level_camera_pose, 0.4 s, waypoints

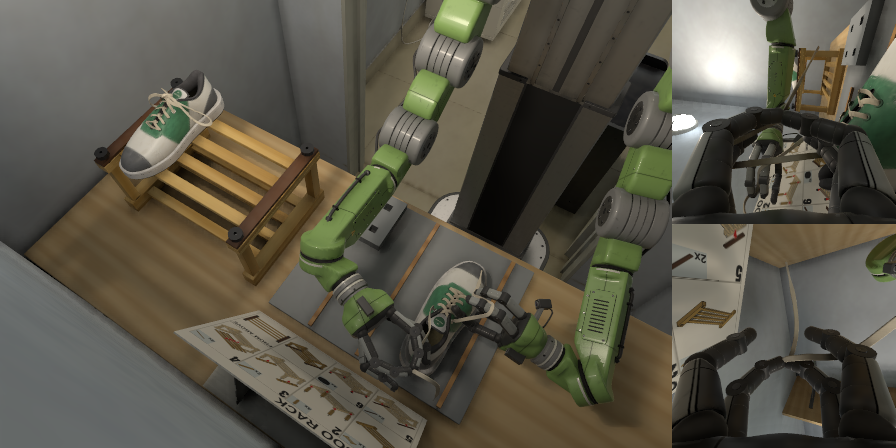R 86 807 180, 58 11 -81, 81 -14 57, 53, tips 19 -38 147, 18 31 146, -18 6 143, -18 -6 142. L 210 857 317, -81 -20 55, -17 98 11, 0, tips 17 3 130, 18 -7 132, -18 -40 147, -18 32 146. Base. Camera 1024, -4 87 49, 100 4 0
R522702295558511419581486557053t500500500i500500500m500500500r500500500 L553714329419480555483598511000t500500500i500500500m500500500r500500500 B500500500

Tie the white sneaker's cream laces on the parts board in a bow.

R525702301569498428561448560053t500501500m500490495r500510495 Lt501484486i500528476m500498500
